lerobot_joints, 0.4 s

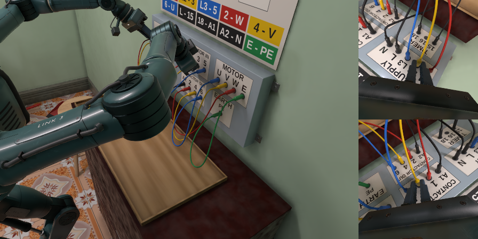R joints 113 24 -104 82 -98 47 -103, 647 -34 1100, 67 33 -66, -1 90 44, 11. L joints 110 49 -100 85 94 -48 48, 648 222 1101, 66 -34 -66, 1 89 -45, 11. Torso joints 357. Base. Camera 190 -631 1465, 45 64 -62, 84 -54 5
{"right_j1.pos": 112.6, "right_j2.pos": 24.1, "right_j3.pos": -104.4, "right_j4.pos": 81.8, "right_j5.pos": -97.9, "right_j6.pos": 47.4, "right_j7.pos": -103.4, "right_grip.pos": 10, "left_j1.pos": 109.6, "left_j2.pos": 48.9, "left_j3.pos": -99.9, "left_j4.pos": 84.7, "left_j5.pos": 94.1, "left_j6.pos": -48.4, "left_j7.pos": 48.1, "left_grip.pos": 10, "t1.pos": 356.6, "forward.pos": 0.0, "left.pos": 0.0, "turn_left.pos": 0.0}

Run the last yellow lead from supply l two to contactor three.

{"right_j1.pos": 111.3, "right_j2.pos": 22.9, "right_j3.pos": -104.1, "right_j4.pos": 77.7, "right_j5.pos": -96.7, "right_j6.pos": 46.8, "right_j7.pos": -106.9, "right_grip.pos": 0, "left_j1.pos": 108.4, "left_j2.pos": 46.8, "left_j3.pos": -99.3, "left_j4.pos": 80.8, "left_j5.pos": 95.0, "left_j6.pos": -48.0, "left_j7.pos": 46.0, "left_grip.pos": 0, "t1.pos": 356.7, "forward.pos": 0.0, "left.pos": 0.0, "turn_left.pos": 0.0}
